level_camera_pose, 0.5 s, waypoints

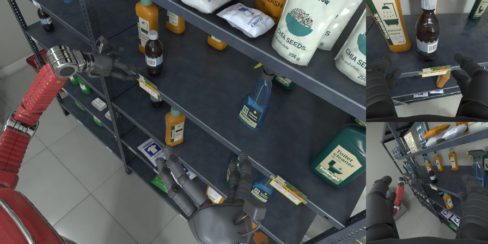R 59 423 223, -19 7 98, 92 35 15, 126, tips 18 -74 147, 18 74 147, -18 74 147, -18 -74 147. L -161 669 740, 70 46 55, 62 0 -78, 103, tips 18 58 146, 18 -61 147, -18 -61 147, -18 61 147. Camera 1151, 4 81 59, 100 -5 0
R515606306481507598592535515126t500500500i500500500m500500500r500500500 L460667435570546555562500422103t500500500i500500500m500500500r500500500

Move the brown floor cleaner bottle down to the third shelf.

L476671448570546555562500422089t500495500i500510500m500510500r500490500
